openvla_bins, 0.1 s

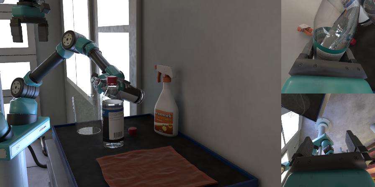R -371 -187 957, 0 98 21, -49 19 -85, 94. L -77 -12 1190, 54 18 -82, -35 94 -2, 69. Camera 395, 0 -98 -21

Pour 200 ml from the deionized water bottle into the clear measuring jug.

128 128 128 128 128 128 255 128 128 128 128 128 127 173
